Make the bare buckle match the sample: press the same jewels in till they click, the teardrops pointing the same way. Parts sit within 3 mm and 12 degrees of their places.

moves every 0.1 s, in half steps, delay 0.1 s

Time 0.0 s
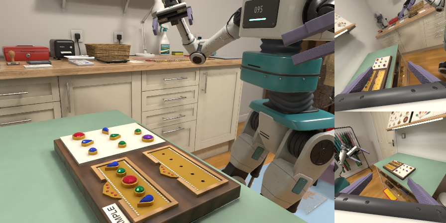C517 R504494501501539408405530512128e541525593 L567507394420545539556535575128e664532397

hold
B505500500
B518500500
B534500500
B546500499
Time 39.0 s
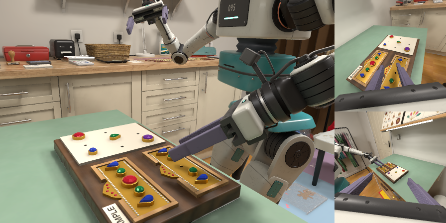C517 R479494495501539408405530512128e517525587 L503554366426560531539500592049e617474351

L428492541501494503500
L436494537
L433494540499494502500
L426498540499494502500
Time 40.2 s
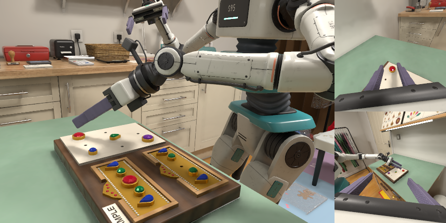C517 R479494495501539408405530512128e517525587 L447552398421556522527499596049e571513356

L489514506
hold
L501506498
hold
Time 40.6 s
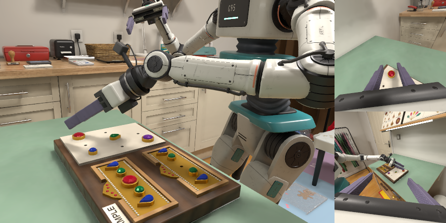C517 R479494495501539408405530512128e517525587 L443554400420556521525500597049e567516359

hold
hold
L502514501
L503530499
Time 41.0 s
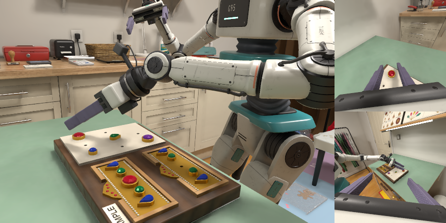C517 R479494495501539408405530512128e517525587 L442554400420556521525500597049e567516359

L500534500
L500526500
L500518500
L500508500
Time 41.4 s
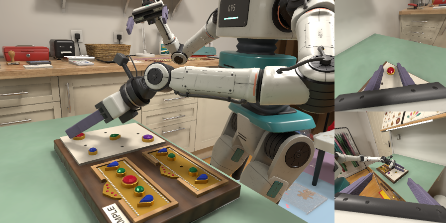C517 R479494495501539408405530512128e517525587 L443561400420556521525500597049e567519360

L500504500
hold
hold
L500500500500500500460
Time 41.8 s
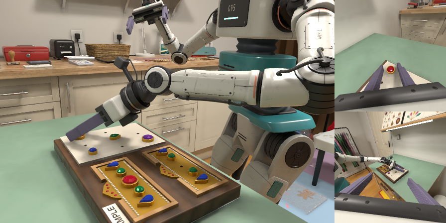C517 R479494495501539408405530512128e517525587 L443562400420556521525500597049e567519361

L500500500500500500460
L500500500500500500460
L500500500500500500460
L500500500500500500490
L500500500500500500490
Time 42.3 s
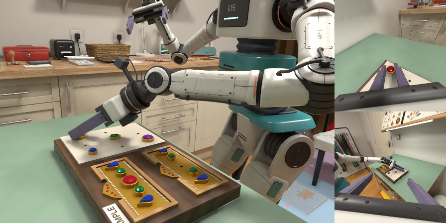C517 R479494495501539408405530512128e517525587 L443562400420556521525500597030e567519361

L500500500500500500490
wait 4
L500490500
L503480499
L516470491
L535466481
L562466468
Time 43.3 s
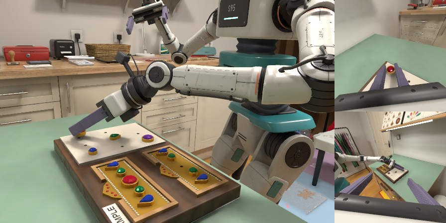C517 R479494495501539408405530512128e517525587 L444558399420556520525500597030e569517359

L585468458e584440455
L598472452e597422456
L601482449
L601488449
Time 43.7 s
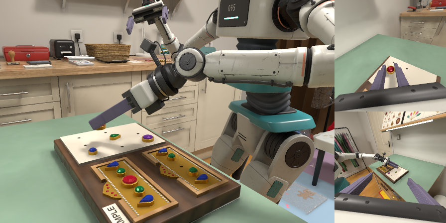C517 R479494495501538408405530512128e517525587 L461551391419556520525500597030e585505351

L601490449
L601494449
L598498452
L575498463
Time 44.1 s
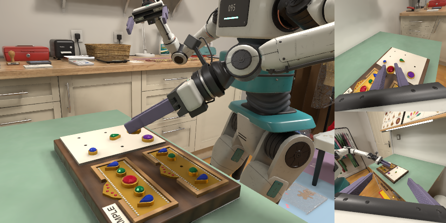C517 R479494495501538408405530512128e517525587 L483549380420556520525500597030e605483348

L547500473e508422512
L533502481e486428509
L533502487e485438511
L532498484e491448512
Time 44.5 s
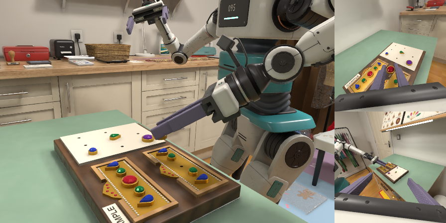C517 R479494495501538408405530512128e517525587 L496549373420556521525500597030e609465351

L534500483e493454512
L538500480e497456514
L540502479e497462514
L527508487e498484506
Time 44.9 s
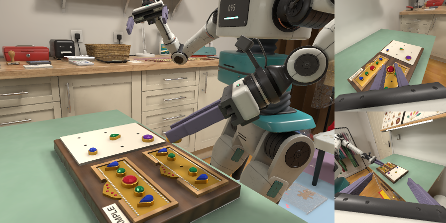C517 R479494495501539408405530512128e517525587 L504548370420556521525500597030e607454353

L510514495e499504497
L503512499e499508497
hold
hold
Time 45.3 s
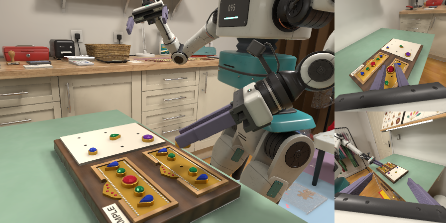C517 R479494495501539408405530512128e517525587 L507550368420556521525500597030e607453354

hold
hold
L500522500
L499544502
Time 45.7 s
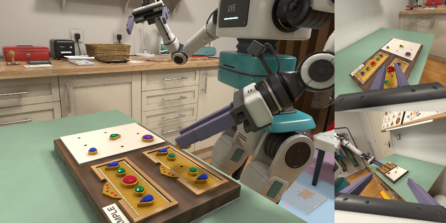C517 R479494495501539408405530512128e517525587 L507551368420556521525500597030e607453354

L500548500
L498538499
L500528500
L500522500
